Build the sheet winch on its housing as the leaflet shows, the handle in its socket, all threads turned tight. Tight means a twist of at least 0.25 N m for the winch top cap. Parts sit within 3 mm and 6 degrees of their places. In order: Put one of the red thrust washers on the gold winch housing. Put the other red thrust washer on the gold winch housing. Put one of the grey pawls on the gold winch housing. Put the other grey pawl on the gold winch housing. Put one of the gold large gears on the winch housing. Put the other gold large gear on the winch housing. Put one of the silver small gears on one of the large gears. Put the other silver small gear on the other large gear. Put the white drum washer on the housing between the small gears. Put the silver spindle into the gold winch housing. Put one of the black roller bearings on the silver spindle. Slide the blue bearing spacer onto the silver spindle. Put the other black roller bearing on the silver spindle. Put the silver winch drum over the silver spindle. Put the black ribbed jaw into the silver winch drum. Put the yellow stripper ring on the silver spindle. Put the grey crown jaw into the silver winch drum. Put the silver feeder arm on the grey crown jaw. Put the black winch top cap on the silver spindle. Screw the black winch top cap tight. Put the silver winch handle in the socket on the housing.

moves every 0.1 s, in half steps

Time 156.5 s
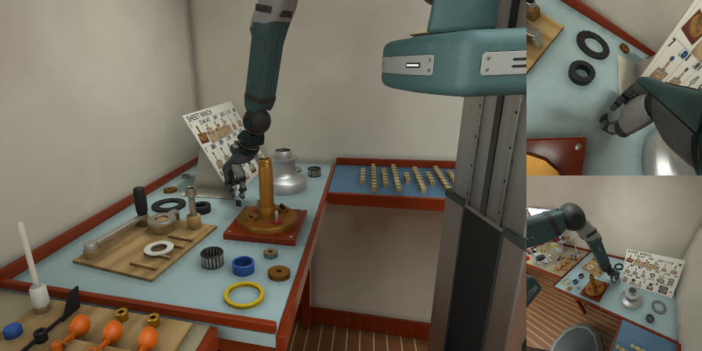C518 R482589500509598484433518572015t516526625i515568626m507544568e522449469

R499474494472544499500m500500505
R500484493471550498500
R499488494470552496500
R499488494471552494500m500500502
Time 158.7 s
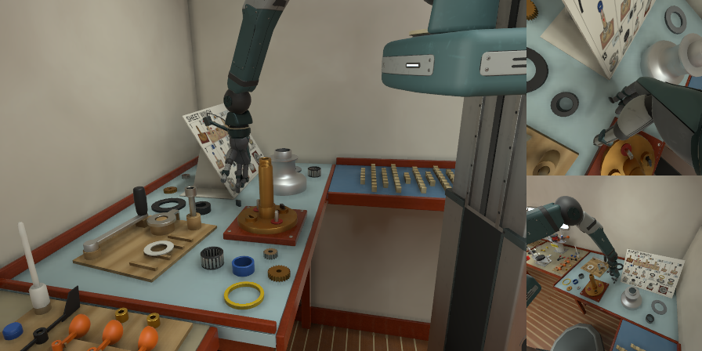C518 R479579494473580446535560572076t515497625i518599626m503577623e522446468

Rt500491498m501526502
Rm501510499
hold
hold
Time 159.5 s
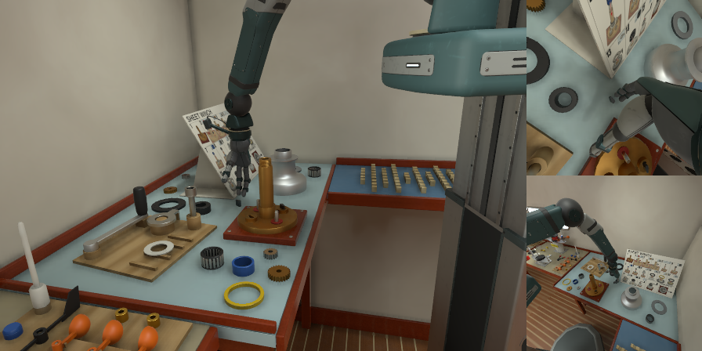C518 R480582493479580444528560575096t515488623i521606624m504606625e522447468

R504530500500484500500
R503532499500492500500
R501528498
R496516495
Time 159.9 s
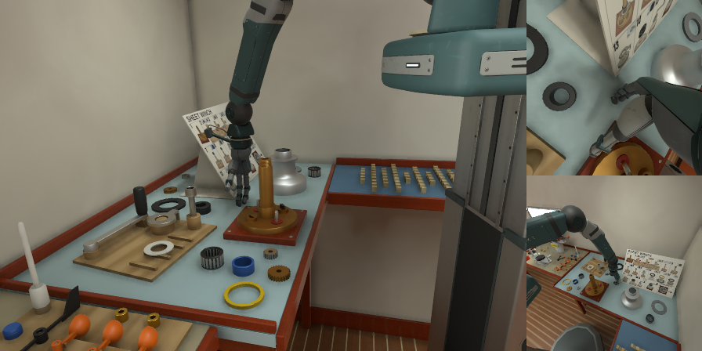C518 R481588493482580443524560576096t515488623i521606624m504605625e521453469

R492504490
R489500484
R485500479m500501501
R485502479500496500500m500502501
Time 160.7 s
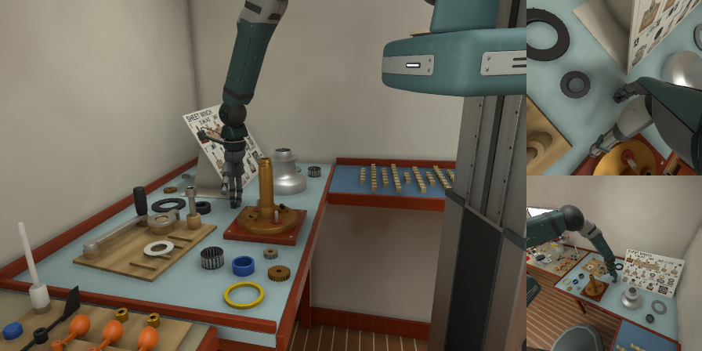C518 R478588488489580441514560579096t515488623i521606624m504606626e518453466

R506502494500452500500
R508502495498446499500m501503499
R509502496498442499500
R511502497500442500500
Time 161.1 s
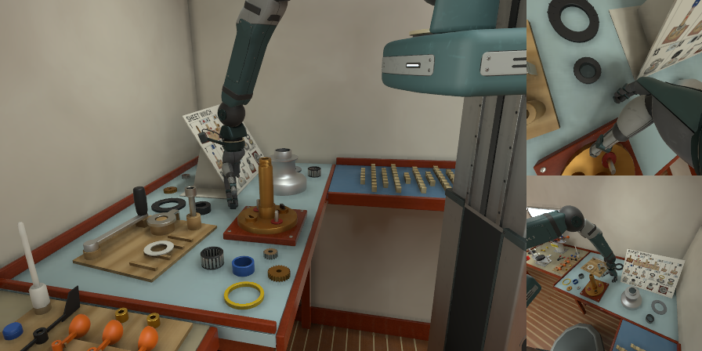C518 R480588487514580442481560578096t515488623i521606624m504606625e518453466

R511502497500442500500
R510502499500442500500
R509502501500440500500
R511502502500440500500
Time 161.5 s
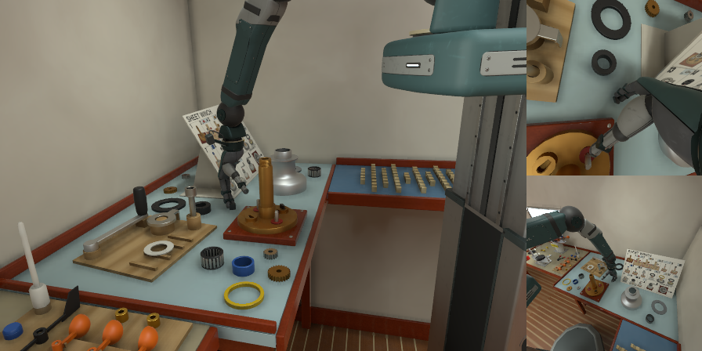C518 R483588487536580453451560563096t515488623i521606624m504606625e518454466

R511502502498442499500m501503500
R511502502498442499500
R510502504500442500500
R510502506500440500500
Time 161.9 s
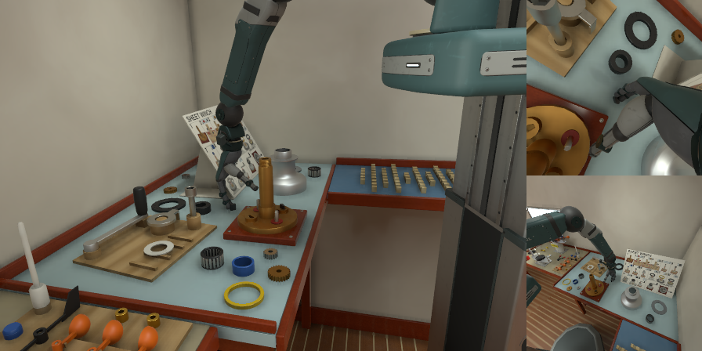C518 R486588489552580472429559539096t515488623i521606624m504606625e518454466

R510502506498440499500
R509502505499442497500
R507504507498442499500
R506504509498440499500
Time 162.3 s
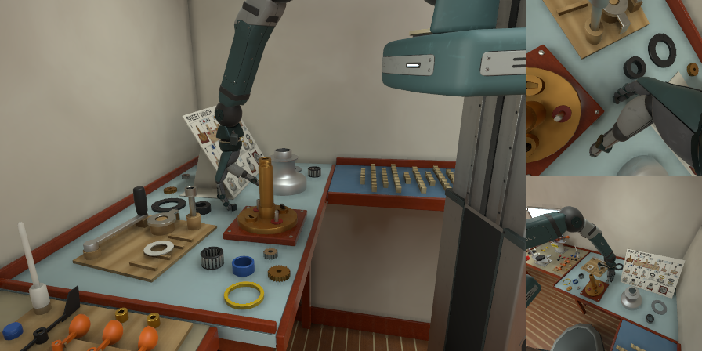C518 R488588491559580495420560507096t515488623i521606624m504606625e517454465

R506502509498440499500
R505502508498444499500
R505502508498448499500
R503502507498456499500
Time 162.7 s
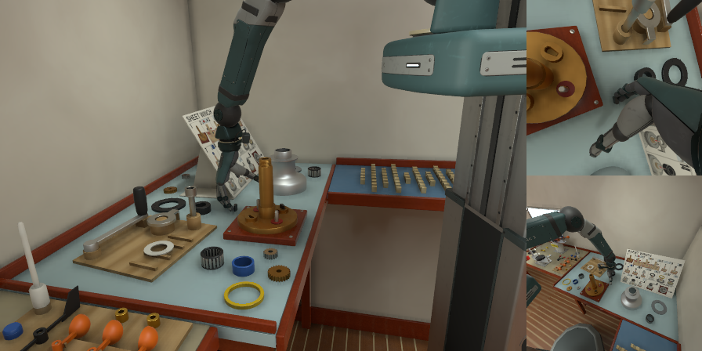C518 R488588494557580518423560476096t515488623i521606624m504606625e517454465

R503502507498464499500
R504504505500476500500
R508504503500486500500
hold
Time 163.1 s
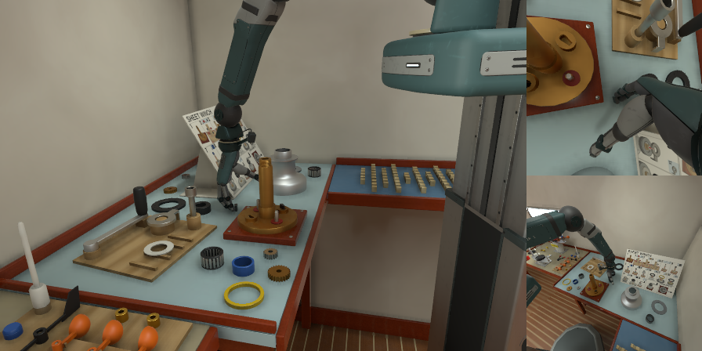C518 R489588495553580527428560466096t515488623i521606624m504607625e517454465

hold
R500504500
R498502499
R498492499
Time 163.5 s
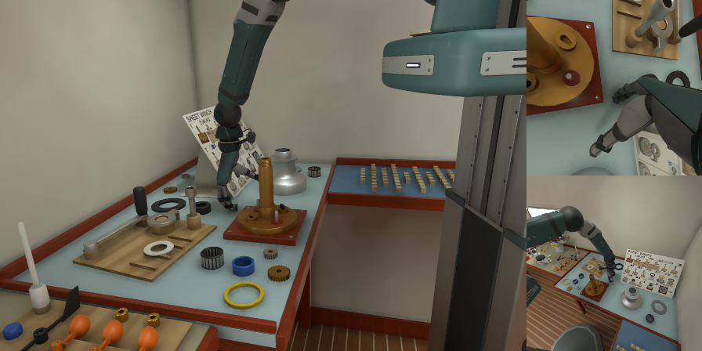C518 R488588495553580527428560465096t515488623i521606624m505607625e517454465

R498478499
R499466502m500500499
R500462500m499498500
R500474500
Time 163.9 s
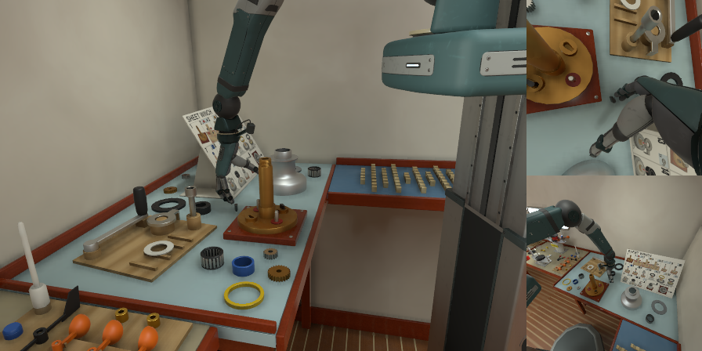C518 R488581495553580527428560465096t515488623i521606624m504607625e518449464

R500490500
hold
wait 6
Rm500497500
Ri498500500m500480498
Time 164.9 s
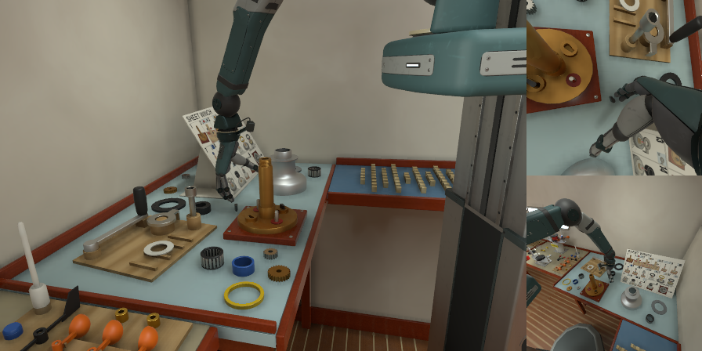C518 R488581495554580527428560465096t515488623i521606624m504606625e518448464

Ri496500500m501452483
Ri495500500m502444459
Ri496500500m502462455
Rm501486468
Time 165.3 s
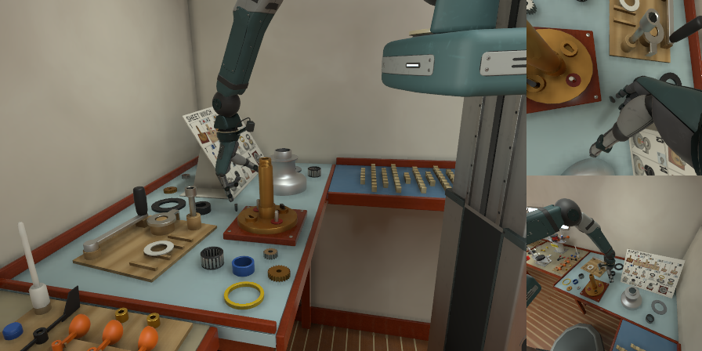C518 R488581495554580527428560465074t515488623i516606624m506546588e518448464

hold
Rm500499496
Rt500505501i500498501
R500500500502510501500t500516502i500488502
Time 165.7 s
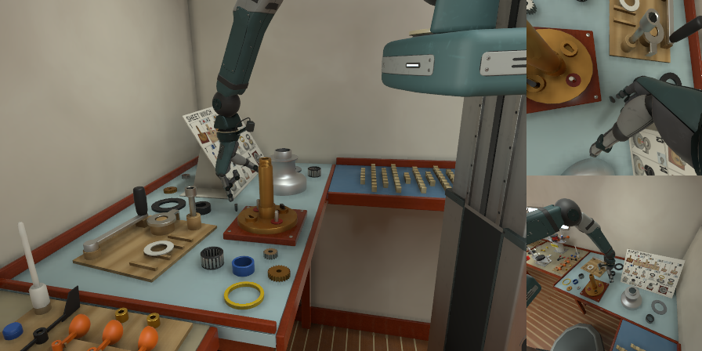C518 R488581495554580527428560465071t515489623i515606624m506543575e518448464

R500500500502524504500t500515501i500489502
R500500500506538509500t500512500i500489500
R501500498506550513500t500510499
R501500498507556516500t500512500i500498498
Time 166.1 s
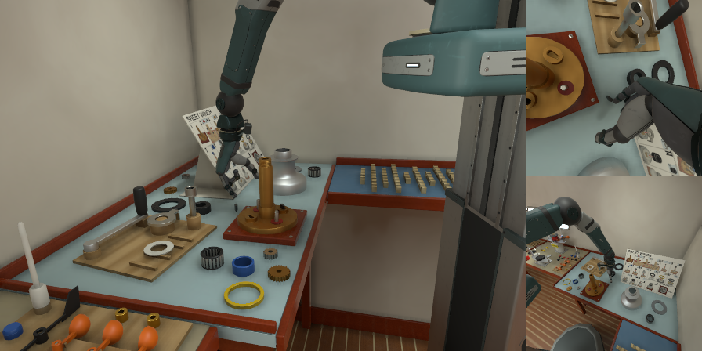C518 R488581494555582516419556487045t515506624i515589626m506543575e519446465

R501500498506556518500t500514500i500493499
R501500498506556520500t500512500i500489500
R501500498506556520500t500509500i500489500
R503502499504554521500t500507500i500488500
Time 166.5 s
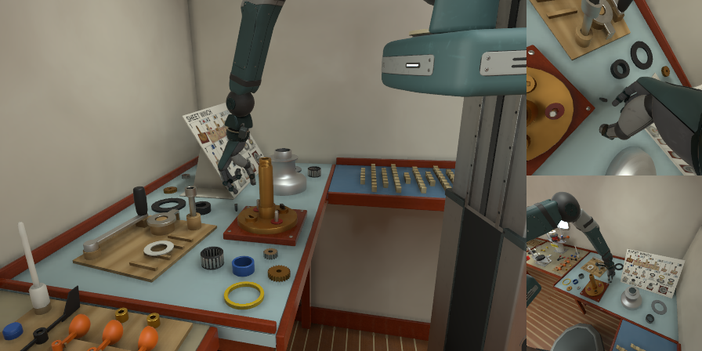C518 R488581493546589498414545524026t515521624i515580626m506543575e520442465

R503502499502554523500t500501500i500488500
R502504497503554525500t500502500i500494500
R502504497502552527500t500499500i500499500
R505504496499552528500t500505499i500496499m500500498
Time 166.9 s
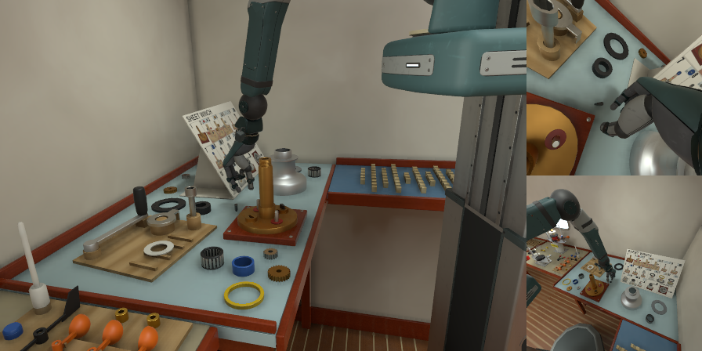C518 R488582492526596486423529557018t515524624i515571626m506543574e522441466

R507504497498552529500t500500499i500498500m500501500
R507506497496552530500t500504499i500495499m500500499
R507508497496550530500i500495499m500500497
R506510494494548532500t500499501i499500500m500500499
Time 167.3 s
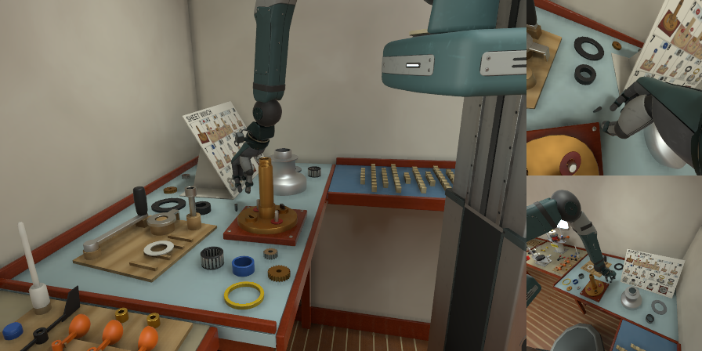C518 R488583492498598479444516581013t515527623i516566625m506543573e523442468

R506510494493548534500t500499500i499500500m500500501
R506512494491548534500t500499501i500502501m500500503
R506514494488548535500
R506514494487542532500i500501500
